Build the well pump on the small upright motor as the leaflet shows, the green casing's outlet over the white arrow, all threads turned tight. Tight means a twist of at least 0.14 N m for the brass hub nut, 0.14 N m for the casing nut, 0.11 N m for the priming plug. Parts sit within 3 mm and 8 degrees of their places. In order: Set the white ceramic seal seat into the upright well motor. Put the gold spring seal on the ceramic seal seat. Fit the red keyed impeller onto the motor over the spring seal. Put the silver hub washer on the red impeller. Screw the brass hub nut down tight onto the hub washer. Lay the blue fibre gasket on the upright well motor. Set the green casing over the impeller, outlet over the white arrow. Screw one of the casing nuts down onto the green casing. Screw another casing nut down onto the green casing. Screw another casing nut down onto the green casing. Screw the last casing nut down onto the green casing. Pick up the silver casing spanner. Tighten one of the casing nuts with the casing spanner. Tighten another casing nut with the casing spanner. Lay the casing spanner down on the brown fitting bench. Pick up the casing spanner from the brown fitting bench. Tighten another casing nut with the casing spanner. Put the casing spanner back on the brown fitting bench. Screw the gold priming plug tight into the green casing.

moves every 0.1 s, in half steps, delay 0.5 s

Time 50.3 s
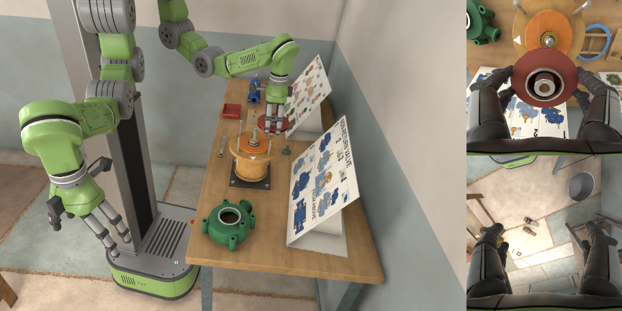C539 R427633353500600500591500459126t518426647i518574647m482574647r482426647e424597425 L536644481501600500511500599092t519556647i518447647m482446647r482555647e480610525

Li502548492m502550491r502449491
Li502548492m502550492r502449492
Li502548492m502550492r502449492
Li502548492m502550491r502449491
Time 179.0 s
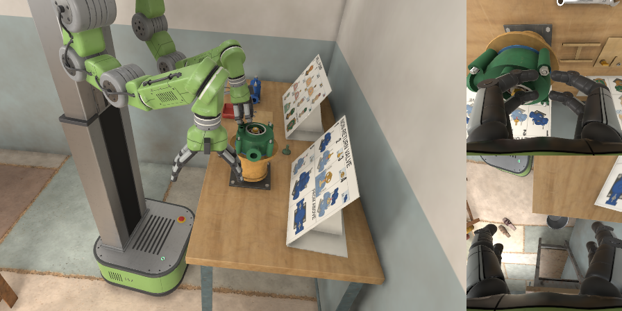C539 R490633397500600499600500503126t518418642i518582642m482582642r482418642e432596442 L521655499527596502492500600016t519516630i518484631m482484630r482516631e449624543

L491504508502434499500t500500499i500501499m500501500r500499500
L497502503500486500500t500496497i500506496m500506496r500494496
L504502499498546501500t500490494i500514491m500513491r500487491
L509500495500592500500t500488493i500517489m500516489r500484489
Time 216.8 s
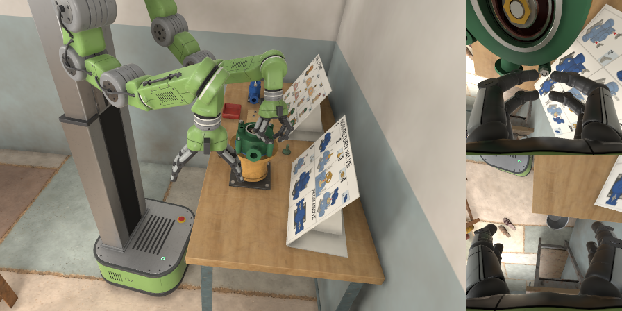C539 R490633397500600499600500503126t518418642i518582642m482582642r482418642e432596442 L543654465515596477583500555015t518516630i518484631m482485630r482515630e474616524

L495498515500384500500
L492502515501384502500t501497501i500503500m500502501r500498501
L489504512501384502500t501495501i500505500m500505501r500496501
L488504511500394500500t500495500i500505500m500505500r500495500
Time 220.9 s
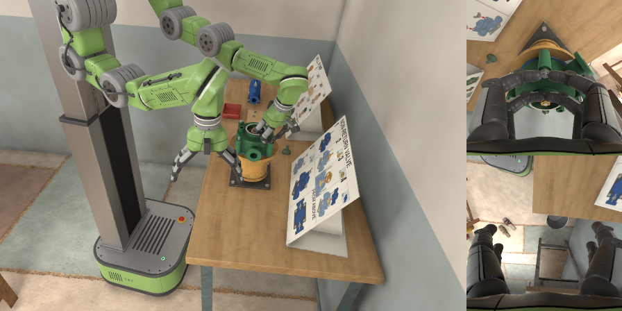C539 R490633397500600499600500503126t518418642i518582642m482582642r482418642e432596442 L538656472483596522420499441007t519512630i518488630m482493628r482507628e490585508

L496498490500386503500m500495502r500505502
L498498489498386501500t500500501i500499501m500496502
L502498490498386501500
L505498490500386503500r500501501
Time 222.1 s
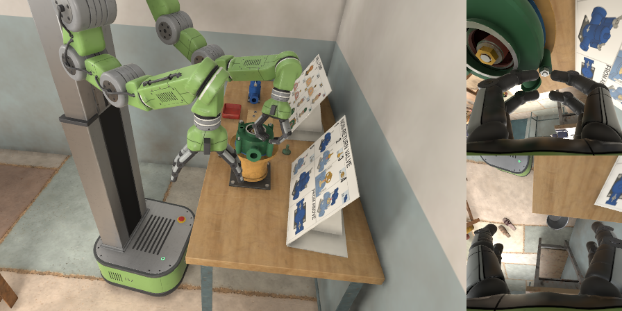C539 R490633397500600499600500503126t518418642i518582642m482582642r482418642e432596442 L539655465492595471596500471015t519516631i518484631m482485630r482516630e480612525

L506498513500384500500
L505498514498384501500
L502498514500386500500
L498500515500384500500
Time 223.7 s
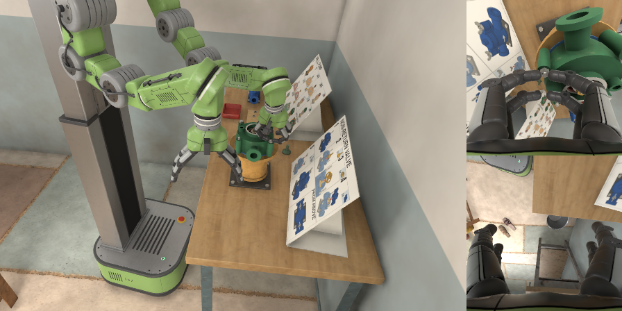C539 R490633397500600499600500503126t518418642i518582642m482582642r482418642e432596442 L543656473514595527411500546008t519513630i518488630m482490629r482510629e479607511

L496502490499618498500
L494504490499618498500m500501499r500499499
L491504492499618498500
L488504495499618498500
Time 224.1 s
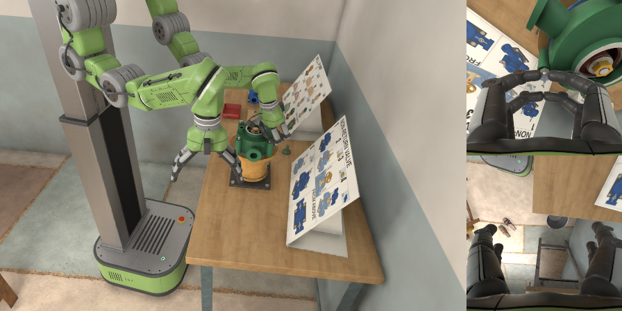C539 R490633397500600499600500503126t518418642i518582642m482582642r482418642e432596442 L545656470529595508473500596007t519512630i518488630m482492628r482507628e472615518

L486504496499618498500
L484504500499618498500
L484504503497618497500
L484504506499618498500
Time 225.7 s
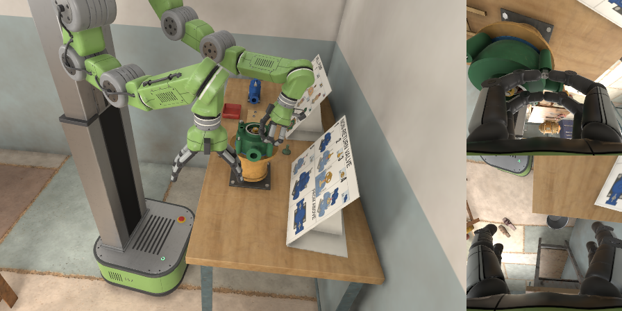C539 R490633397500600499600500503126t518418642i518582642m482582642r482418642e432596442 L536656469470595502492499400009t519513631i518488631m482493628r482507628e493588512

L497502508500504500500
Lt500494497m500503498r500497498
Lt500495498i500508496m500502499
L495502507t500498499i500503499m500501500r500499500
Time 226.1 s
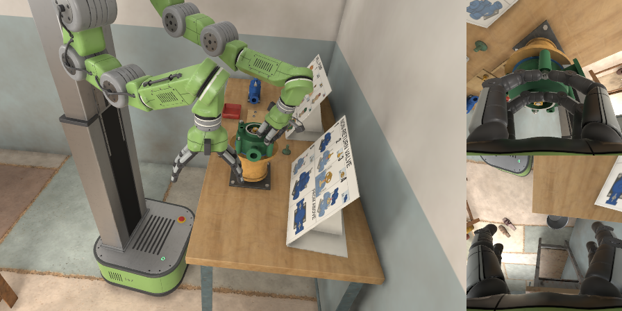C539 R490633397500600499600500503126t518418642i518582642m482582642r482418642e432596443 L538656472480595523423499436008t519512630i518488631m482493628r482506628e491583507

Lt500501500i500499500m500499500r500501500
Lm500499500
Lt500502500i500497500m500498500r500502500
Lt500503500i500497500m500497500r500503500
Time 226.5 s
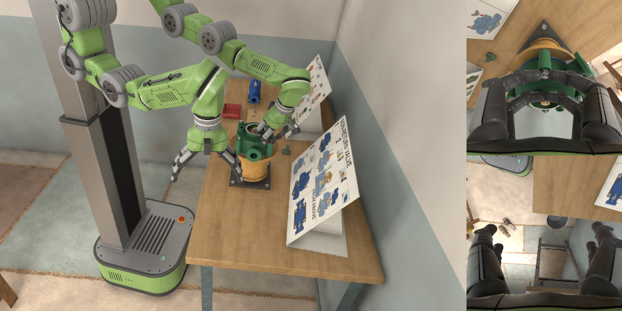C539 R490633397500600499600500503126t518418642i518582642m482582642r482418642e432596443 L538656472481595524420499440008t519513631i518488631m482493628r482506628e491582507

Lt500506500i500494500m500493500r500507500
Lm500493501r500508501
Lt500502500i500498500m500494502r500507502
Lt500499500
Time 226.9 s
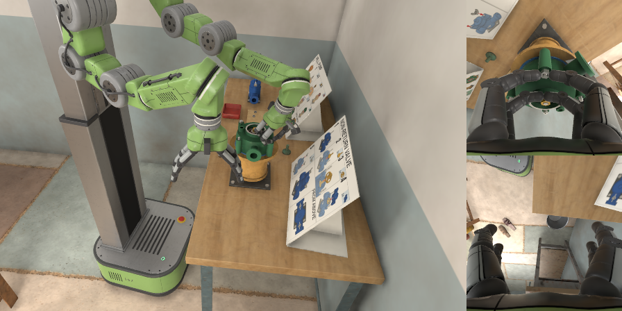C539 R490633397500600499600500503126t518418642i518582642m482582642r482418642e432596443 L538656472481595524420499440011t519514630i518487630m482492628r482507628e491583507

Lm500498501
Lr500501501
hold
hold
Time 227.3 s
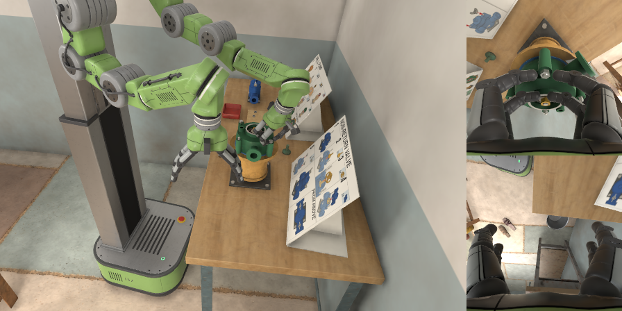C539 R490633397500600499600500503126t518418642i518582642m482582642r482418642e432596442 L538657472481595524420499440021t519519630i518482631m482485629r482515629e491583507

hold
hold
L497496505
L495496507
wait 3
L497474503500498500500i500499500m500498501r500501500
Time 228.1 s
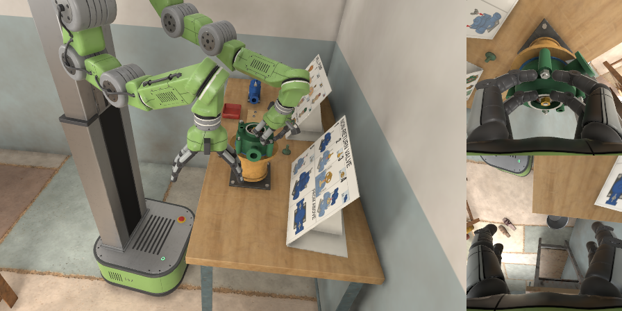C539 R490633397500600499600500503126t518418642i518582642m482582642r482418642e432596442 L538656472481595524420499440019t519518630i518482630m482483630r482517631e491583507

L498450510499492498500
L499446541499478498500
L501456577499462498500r500501500
L501472605499446498500
L502490623499434498500
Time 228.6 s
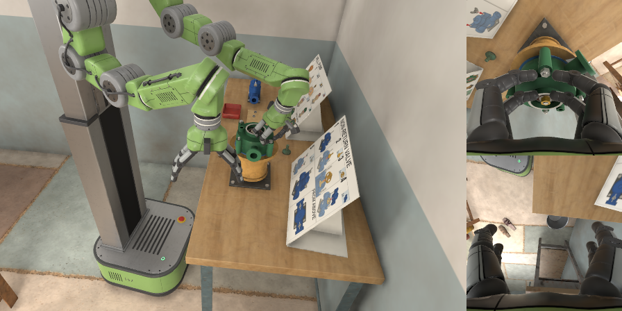C539 R490633397500600499600500503126t518418642i518582642m482582642r482418642e432596442 L537656473481595524420499440019t519518630i518482630m482483630r482517631e491582507

L503502631499426498500
L503506631499420498500e477530586
L501518626500416497500e472530580
L500530622502410496500e468538573
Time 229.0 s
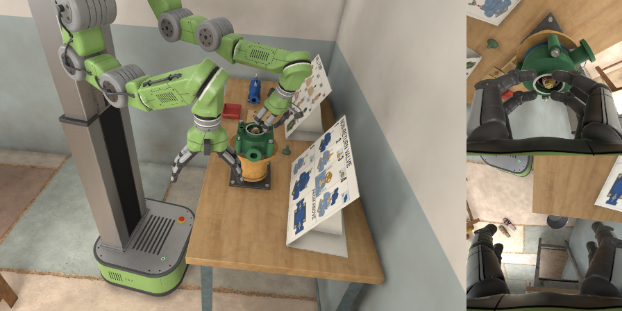C539 R490633397500600500600500503126t518418642i518582642m482582642r482418642e432596442 L538645483479596518434500424020t519518630i518481630m482481631r482518631e487583519

Re502500499 L498546616503408497500e467552566
L500556612503406497500
L499566605505406496500
L500572601506406495500
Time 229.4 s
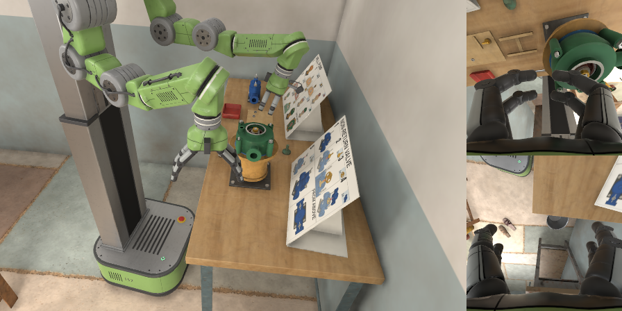C539 R490633398500600499600500503126t518418642i518582642m482582642r482418642e432596442 L539646510476597502486498401020t519518630i518481630m482481631r482518631e481591539

L499574599507408496500
L498572598507410496500
L499572596509414498500
L499574596507418499500
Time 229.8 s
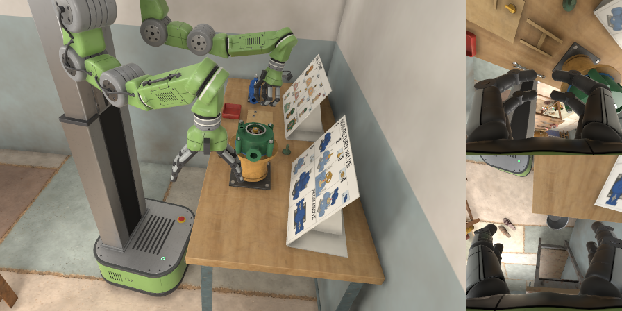C539 R490633397500600499600500503126t518418642i518582642m482582642r482418642e432595442 L539657534482598487553499415020t519518630i518481630m482481631r482518631e473604552

L501574598507424499500
L502572597507432499500
L501568589506444500500
L500564579506454500500
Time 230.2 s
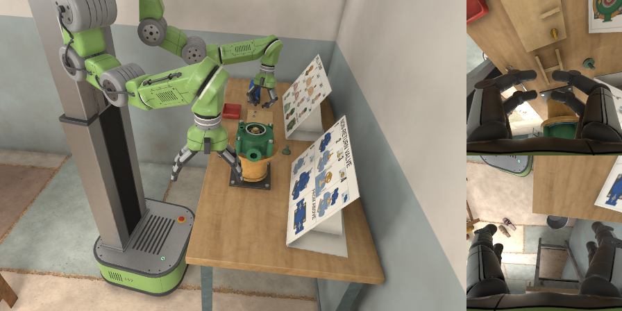C539 R490633398500600499600500503126t518418642i518582642m482582642r482418642e432595442 L539673556495599484595500469020t519518630i518481630m482481631r482519631e466616559

L499554557504470499500
L499540533504484499500
L501520513
hold
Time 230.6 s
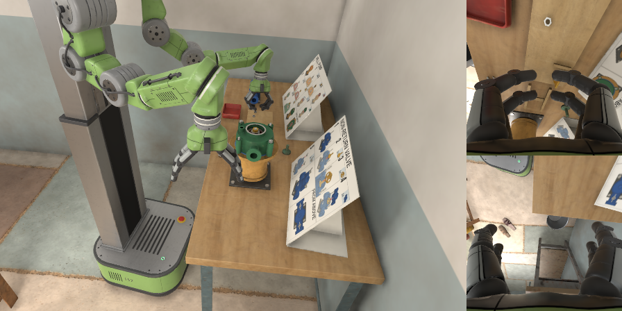C539 R490633398500600499600500503126t518418642i518582642m482582642r482418642e432596442 L540689577502599487597501524020t519518630i518481631m482481631r482519631e465622564

hold
L497498500
hold
hold
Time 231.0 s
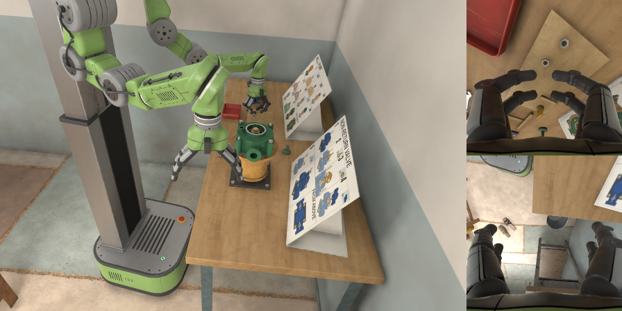C539 R490632398500600499600500503126t518418642i518582642m482582642r482418642e432596442 L540700588504599489590501543020t519518630i518481631m482481631r482519631e467623567

L499500498
hold
hold
hold
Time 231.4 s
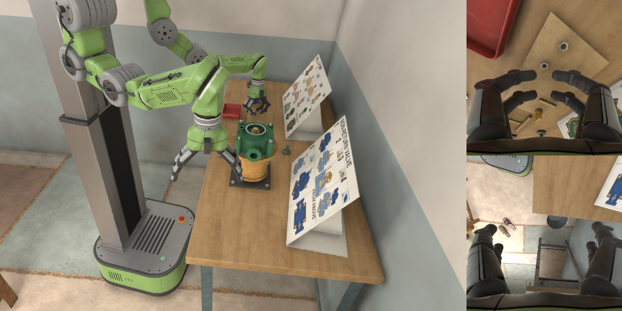C539 R490633398500600499600500503126t518418642i518582642m482582642r482418642e432596442 L540700588504599490590501543020t519518630i518481631m482481631r482519631e467623567

L499516498
L500532497
L499534498
L497526500t500497500i500503500m500503500r500497500
L497514500t500495500i500505500m500505500r500495500
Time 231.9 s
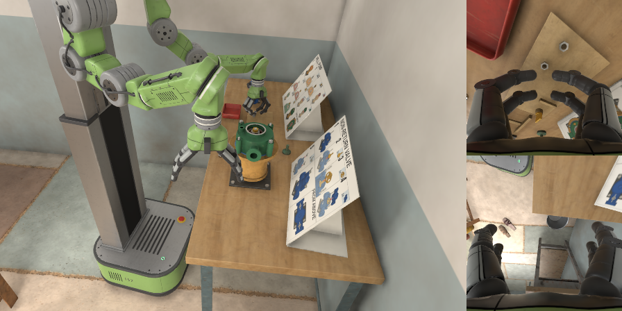C539 R490633398500600499600500503126t518418642i518582642m482582642r482418642e432596442 L540700588504599490591501542020t519518630i518481631m482481631r482519631e467623567

Lm500505500r500495500
Li500505501m500505500r500495500
Lt500498501i500505501m500505500r500495500
Lt500502500i500500501m500505500r500495500
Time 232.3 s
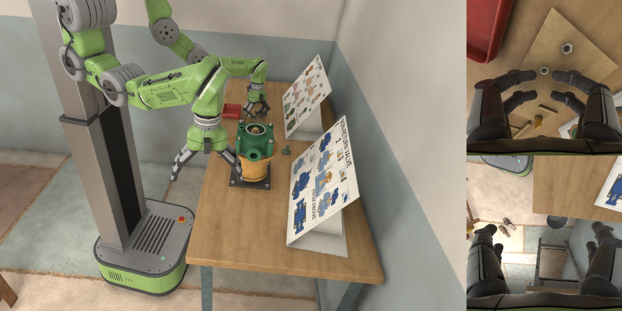C539 R490633398500600499600500503126t518418642i518582642m482582642r482418642e432596442 L540707588504599490591501542020t519518630i518481631m482481631r482518631e468623568

Li500499500m500506500r500495500
Lm500506500r500495500
Lt500499500i500501500m500501499r500499499
Lt500497499i500505498m500503497r500497497
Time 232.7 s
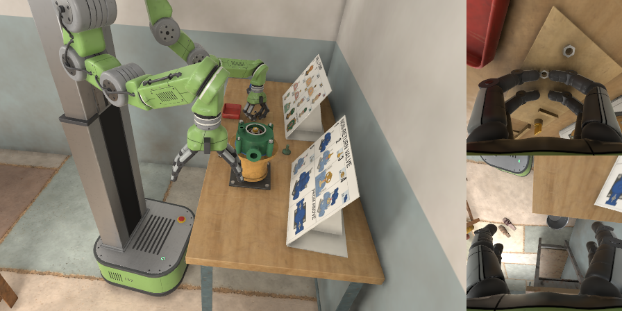C539 R490633398500600499600500503126t518418642i518582642m482582642r482418642e432596442 L540708587504599490591501542010t519513631i518487631m482487631r482513631e468623568

Lt500496499i500506498m500503497r500496497
hold
hold
hold
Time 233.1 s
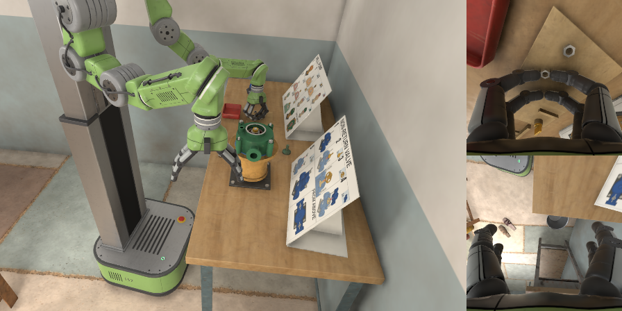C539 R490633398500600499600500503126t518418642i518582642m482582642r482418642e432596442 L540708587504599490591501542011t519515630i518487630m482493631r482507631e468623568

L499498498
L499496498
L498494501
L498492501
L497490500
L497484497
L498472494
L495458486502496499500
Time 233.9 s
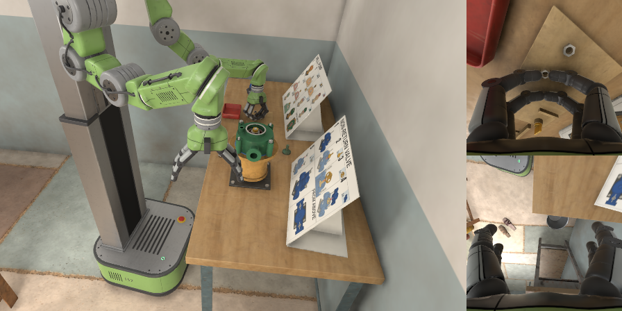C539 R490633398500600499600500503126t518418642i518582642m482582642r482418642e432596442 L540707587504599490591501542008t519513630i518489630m482493630r482506629e468623567

L491444463500486500500
L487432440500474500500
L490424421500464500500
L493422410498456501500t500498500i500502500m500504499
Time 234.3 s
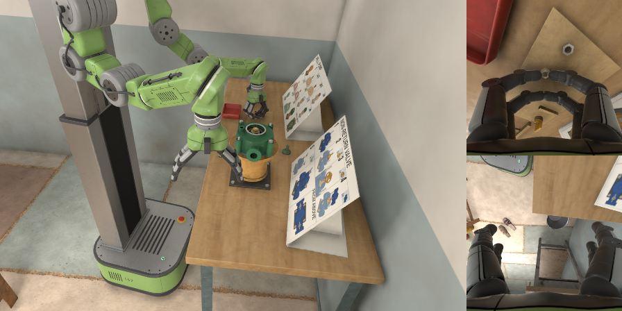C539 R490633398500600499600500503126t518418642i518582642m482582642r482418642e432595442 L540705587504599490591500542008t519513630i518489630m482493630r482506629e467623567

L501422406497448503500t500499501i500500502m500501501r500499501
L503424407498444501500t500496501i500503502m500502501r500498501
L502424405498440501500t500496501
L498424403498438501500t500495501
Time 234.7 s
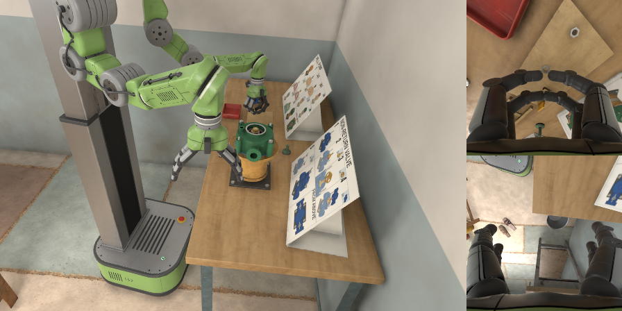C539 R490633398500600499600500503126t518418642i518582642m482582642r482418642e432595442 L539692578506599492584499555003t519511629i518492629m482493630r482506629e459624561

L492428406498438501500t500499499i500502499m500504498r500497498
L493454440498460501500t500498498i500504497m500506497r500495497
L496484480i500505497
Lr500495498
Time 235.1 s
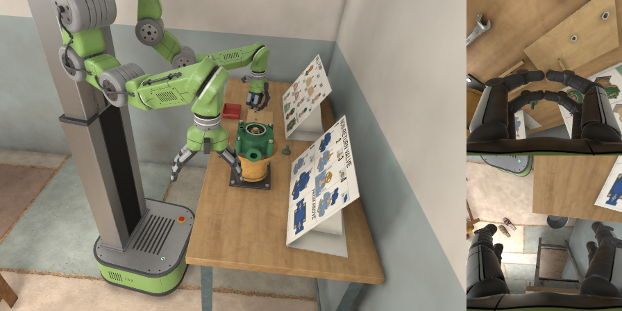C539 R490633397500600499600500503126t518418642i518582642m482582642r482418642e432595442 L539675558509599495556499583000t519508630i518493631m482493631r482507631e457623555

hold
L499504508500498500500t500499499i500503499m500504498r500496498
L501516523500492500500t500503500i500498500m500498499r500501499
L503530543499484498500t500509501i500491500m500491499r500509499
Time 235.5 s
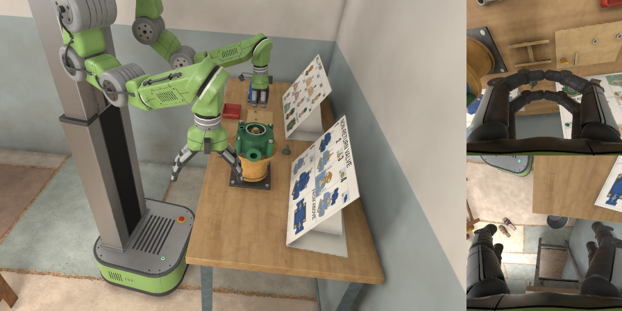C539 R490633397500600499600500503126t518418642i518582642m482582642r482418642e432596442 L538663542511599498524499597000t519507630i518494631m482494631r482506631e458621552

L507544566499472498500t500511502i500487500m500487500r500513500
L509556580500460500500t500508500m500489500r500511500
L510564590500448500500
L511568594500442500500m500498500r500502500
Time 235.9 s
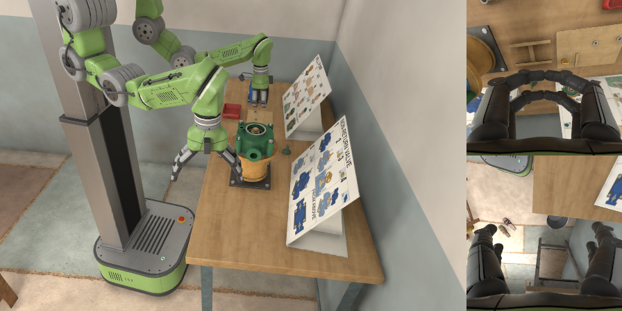C539 R490633398500600499600500503126t518418642i518582642m482582642r482418642e432596442 L539664543510599498523500597000t519507630i518495631m482494631r482506631e458622552

L511568594502440499500
L511566591502444499500
L508564586502454499500
L508558573502464499500
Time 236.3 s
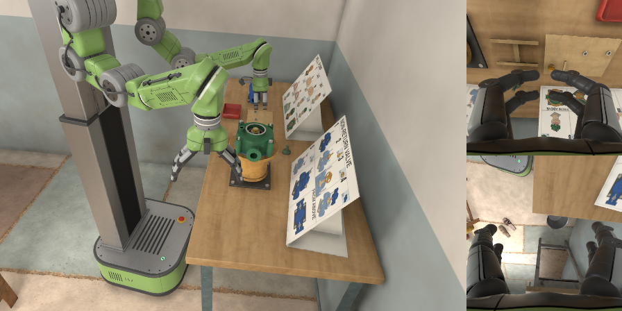C539 R490633397500600499600500503126t518418642i518582642m482582642r482418642e432596442 L540675558510599500498501600019t519518631i518483631m482482631r482518631e458625556

L505546549502478499500
L501534528502490499500
L499518511
hold
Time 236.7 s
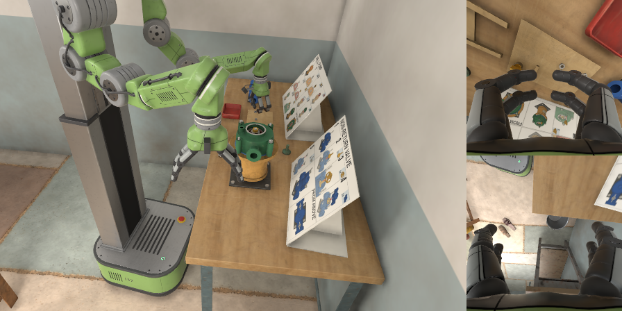C539 R490633398500600499600500503126t518418642i518582642m482582642r482418642e432596442 L543690578509600503457501590021t519519631i518481631m482481631r482519631e463626561

L496498498502500499500
hold
hold
L502518499500502500500
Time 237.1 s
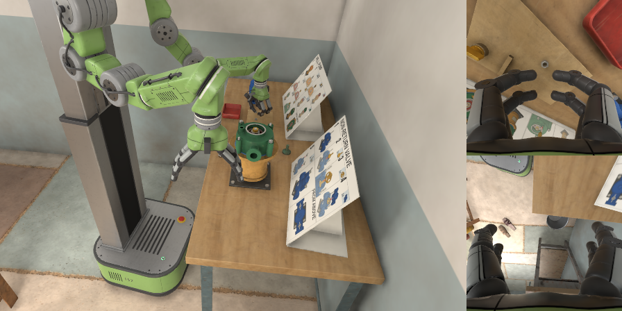C539 R490633398500600499600500503126t518418642i518582642m482582642r482418642e432596442 L544700588508600505445500583021t519519631i518481631m482481631r482519631e466626564

L502536499502504499500
L502536499502504499500
L500526500t500496500i500503500m500503500r500497500
L497514500t500494500i500505500m500505500r500495500
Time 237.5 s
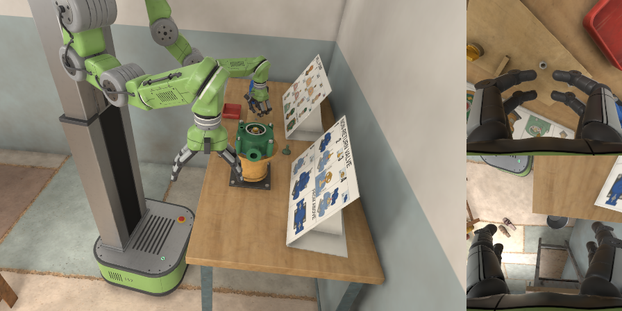C539 R490633398500600499600500503126t518418642i518582642m482582642r482418642e432596442 L544700588509599505445500583021t519519631i518481631m482481631r482519631e465627563

Li500505500m500505500r500495500
Lt499497500i500505500m500505500r500495500
Lt499498500i500505500m500505500r500495500
Lt500502500i500499500m500505500r500495500
